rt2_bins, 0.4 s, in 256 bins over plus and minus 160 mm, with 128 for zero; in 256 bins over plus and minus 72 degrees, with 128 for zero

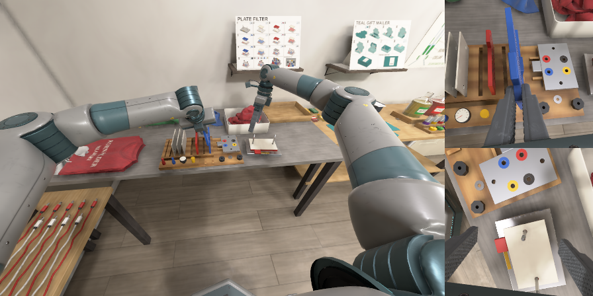R 743 -413 175, -1 15 -99, 74 -67 -11, 120. L 702 -127 222, 55 -24 -80, -19 -97 16, 10. Base. Head -18 41. Camera 137 -29 612, 72 -24 -66, -31 -95 0

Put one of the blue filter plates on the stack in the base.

0 153 197 170 144 146 79 16 139 90 130 80 134 134 254 128 128 128 128 128
